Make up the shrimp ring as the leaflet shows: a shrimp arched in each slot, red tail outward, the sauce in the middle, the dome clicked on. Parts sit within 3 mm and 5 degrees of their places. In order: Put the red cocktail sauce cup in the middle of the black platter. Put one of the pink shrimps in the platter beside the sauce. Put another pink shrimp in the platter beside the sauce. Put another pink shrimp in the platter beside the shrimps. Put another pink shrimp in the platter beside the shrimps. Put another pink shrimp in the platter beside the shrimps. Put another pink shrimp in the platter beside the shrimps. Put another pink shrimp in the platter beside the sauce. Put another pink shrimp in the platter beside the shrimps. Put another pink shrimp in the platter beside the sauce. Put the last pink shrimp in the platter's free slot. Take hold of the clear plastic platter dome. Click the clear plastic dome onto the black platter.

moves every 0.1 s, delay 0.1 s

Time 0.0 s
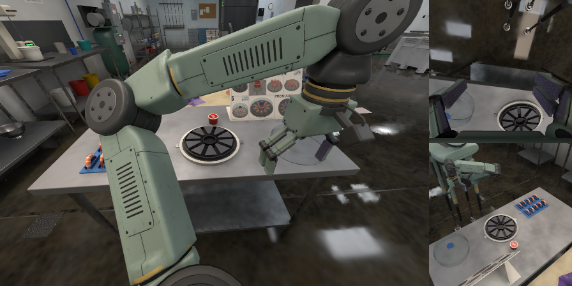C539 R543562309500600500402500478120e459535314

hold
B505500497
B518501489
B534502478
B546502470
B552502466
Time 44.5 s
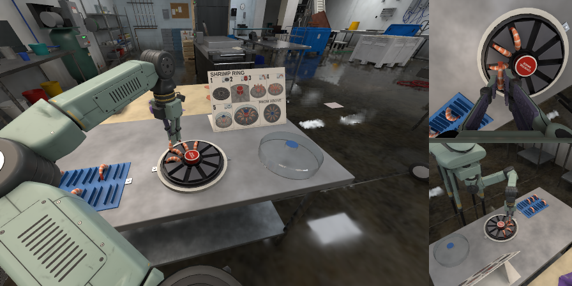C539 R464586365500600500587500450012e423546285

R552501515501512499500
R547509514501511499500
R539517512501509500500
R524523507500505500500
R509523502
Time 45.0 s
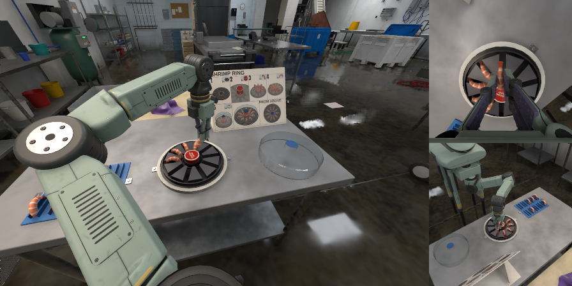C539 R489591372499600500575500434012e434547301

R500514500
R499505500
hold
hold
R499507500
R500513500
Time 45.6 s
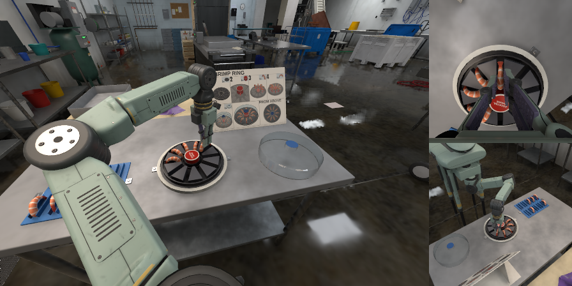C539 R490597373500600500575500434012e434549303

R500516500
R500514499500501500512
R499509499
R499503500
R500501500
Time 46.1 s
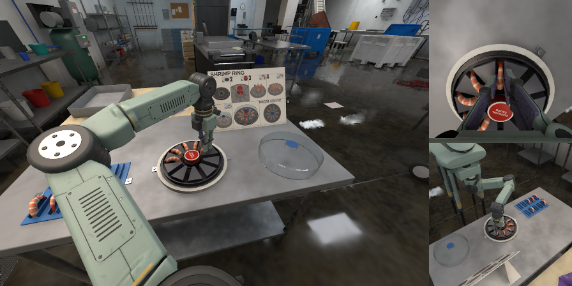C539 R490603372500600500574500433019e433552303

hold
hold
hold
R500485500
R497471499500499500500
R484469492500496500500
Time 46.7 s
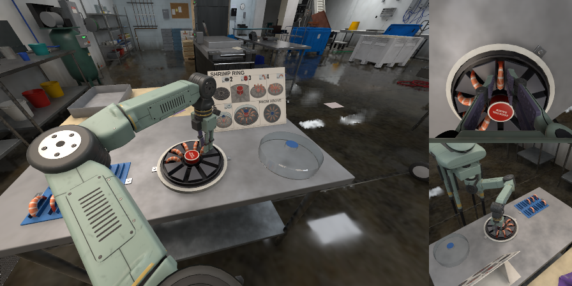C539 R490601372500600500574500433024e433552303

R469477485500493500500
R458488480500491500500
R454496477500490500500
R451501476500489500500
R450501476500489500500
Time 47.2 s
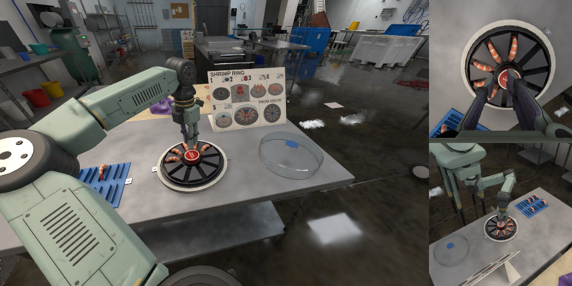C539 R473591364500600501582500443024e425547289

R452501476499490500500
R453500476499490500500
R451500476499489500500
R451500476500489500500
R451501476500489501500
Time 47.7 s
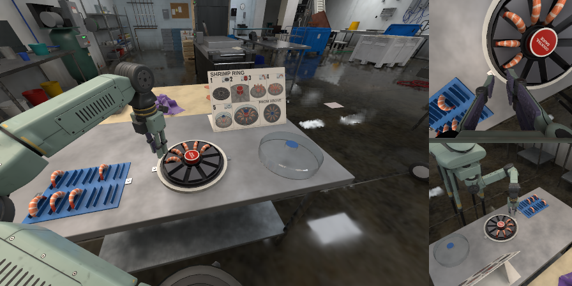C539 R447591351500600500592500461024e415549268

R451501476499489501503
R451501476499490500500
R451501476499490500500
R450500476500489501500
R452500477500489501500
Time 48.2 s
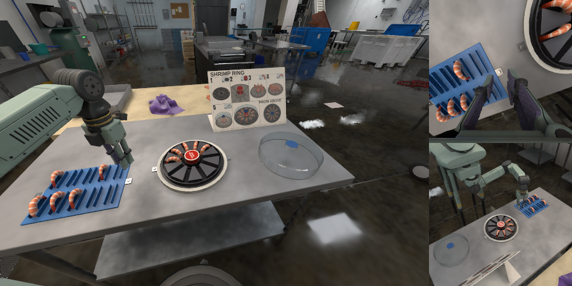C539 R420592338501600500598499480027e411551250

R451501476500489500500
R452501476500490500500
R452500476500490501500
R451500476499489501500
R452500477499489500500
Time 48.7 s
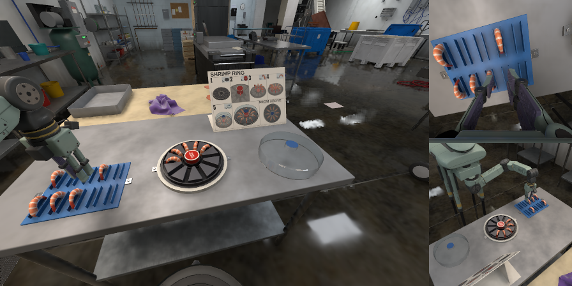C539 R394592325500600501600500500027e411553239

R452501477500490500500
R453503476500490501500
R457506478500491501500
R472512486500494501500
R486517494500497501500
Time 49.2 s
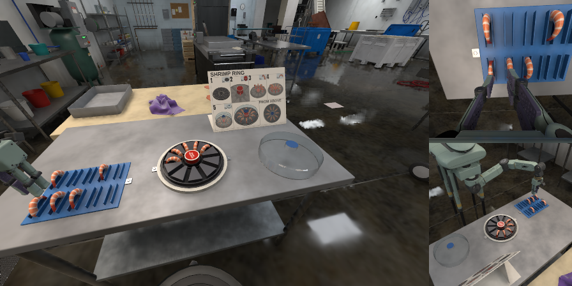C539 R369593312501600500598499518027e411555236

R496512499
R499504500
hold
hold
R501509500500499500497
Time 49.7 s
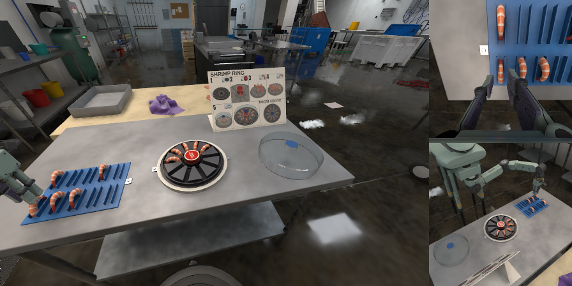C539 R365598310500600500598500521027e410557235

R501517500
R501517500500500500496
R500511500500501500483
R500506500
R500503500500500500500
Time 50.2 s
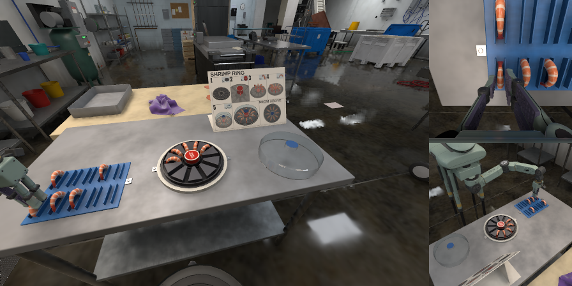C539 R365605310500600500598500521015e409560233

hold
hold
R500487500
R501471501
R506458502500502500500
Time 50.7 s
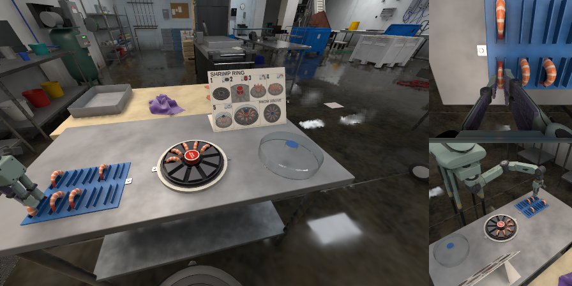C539 R365601310500600500598500521012e410560233

R513456505500504500500
R528470512500509500500
R542486517499515500500
R549497520499517500500e500501501
R550500520500518499500
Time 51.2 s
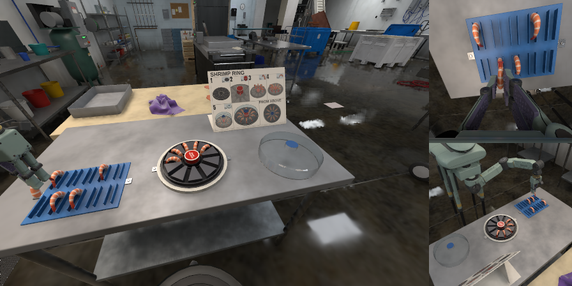C539 R379586316499600500600501505012e412551236

R551501520500518499500
R552501520500518499500
R552501521500518499500
R551501521500518499500
R552501521500518499500
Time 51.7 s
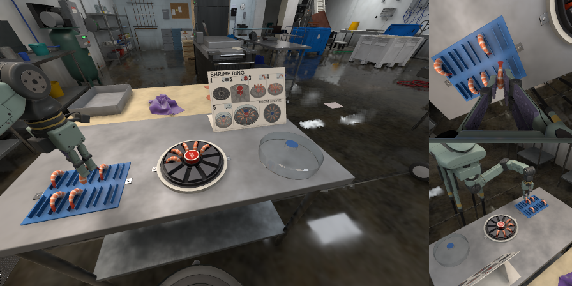C539 R406586327499600500596501472012e411551240

R551500520500517499500
R552500521500518499500
R551501521500518499500
R550501520500517500500
R550500520501517500500
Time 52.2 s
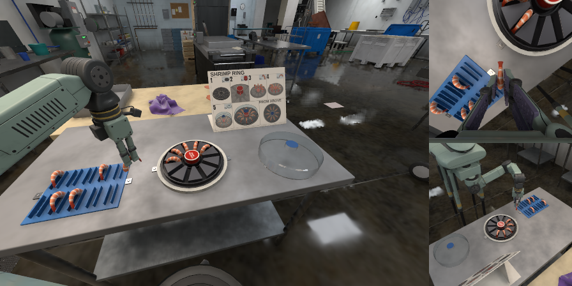C539 R434586338500600499582500442012e412550253

R549500520501517499500
R551500520500518499500
R551500520500517500500
R551500520500517500500
R549501520500517499500
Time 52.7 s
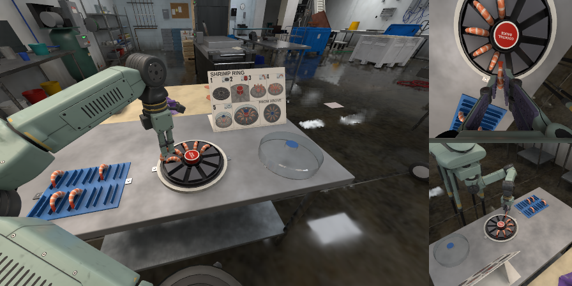C539 R461586349499600500559500419012e417548272

R550501520500518499500
R550500520501517500500
R549501520501517500500
R543509517501515499500
R535519514500512499500
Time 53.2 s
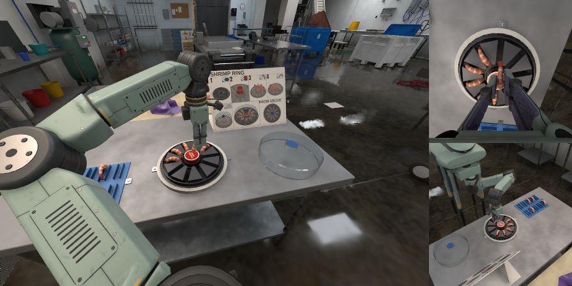C539 R488587360499600500530500405012e428547294

R520523508500507500500
R506522502
R500514499
R499505500501500499500
hold
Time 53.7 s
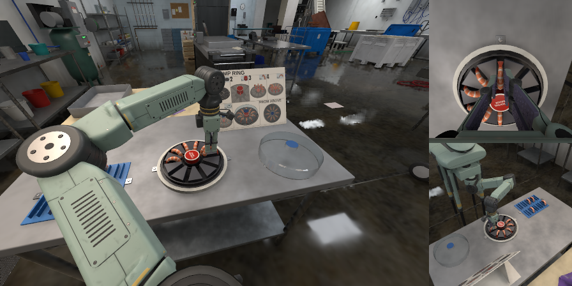C539 R495596363500600500522500402012e432551301

hold
R499507500
R499514500
R500516500
R500513500500500500512
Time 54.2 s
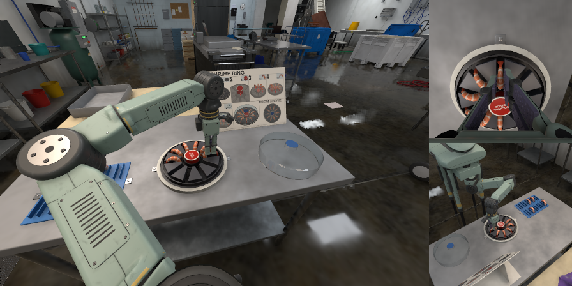C539 R495600363500600500521500402012e431553301

R500509500
hold
R500501500
hold
hold
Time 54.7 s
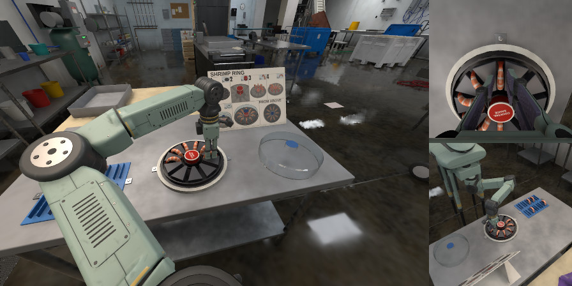C539 R495603363500600500521500402024e430555301

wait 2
R500485500
R497471499500499500500
R485469497500493500500
R472477495500487500500
R463489494500483500500
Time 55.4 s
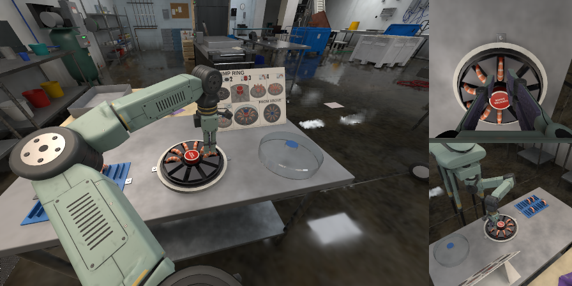C539 R492594362500600500526500403024e430550299

R460497493499482500500
R458501492499481500500
R458501492500481500500
R458500493500481501500
R458500493500481501500
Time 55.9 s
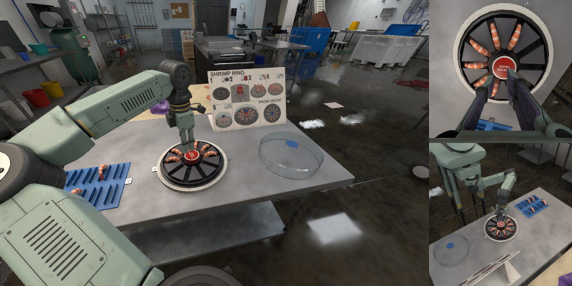C539 R471591358501600500556500417024e422549285

R459501493500481500500
R458501492500481500503
R458500492500481500503
R458500492500481500500
R458500493499481500500
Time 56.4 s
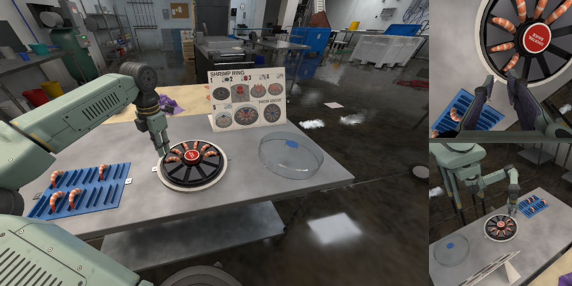C539 R448592354500600501582500443027e416549271

R458501493499481501500
R458501493500481501500
R458500492500481501500
R458500492500481500500
R458501492500481500500
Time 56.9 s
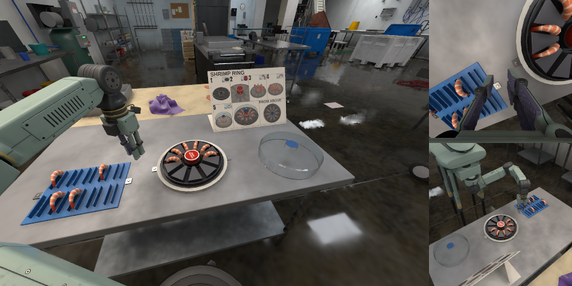C539 R426592350500600500597500475027e414549263

R458501493500481501500
R459500493500481501500
R459502493500482501500
R463505493500484501500
R474512495500488500500
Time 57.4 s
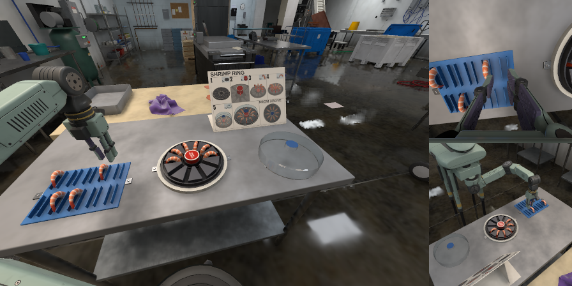C539 R403592346500600500600500510027e413549258

R488517498500494500500
R496514500
R499504500
hold
hold
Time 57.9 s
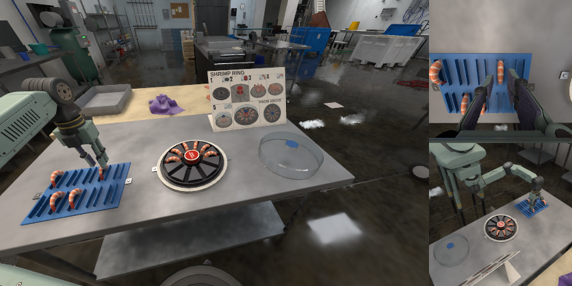C539 R396598345500600500598500521027e412552257

R500509500500500500497
R501517500500500500495
R501517500
R500512500500500500485
R500506500
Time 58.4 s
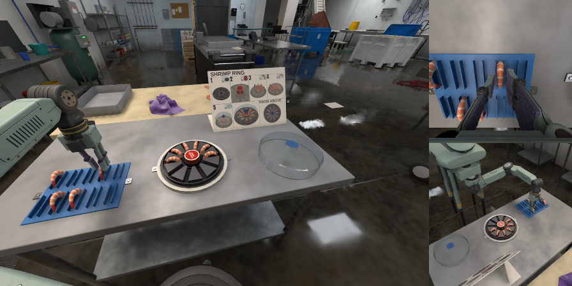C539 R396603345500600500598500521022e411554256

R500503500
hold
hold
R500486500
R501470500
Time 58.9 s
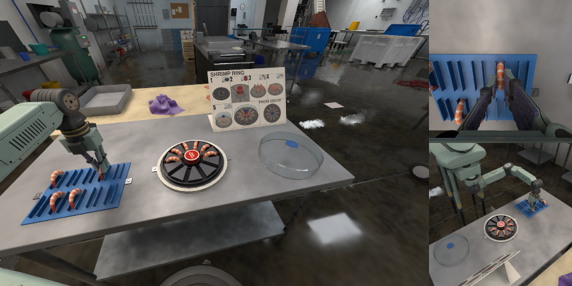C539 R396605345500600500598500521013e411555256

R508456500500498500500
R517455501500495500500
R533471503500491500500
R548489504500487500500
R556498504500484500500
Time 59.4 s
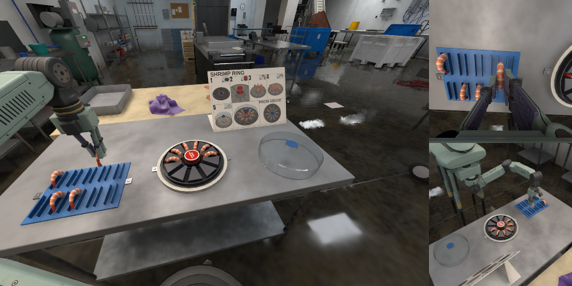C539 R404586345500600500596500528012e414545258

R557500503500484499500e503495504
R557501503500484499500e500503509
R555502504500484499500
R557501504500484499500e504499516
R556500504500485499500e504501520
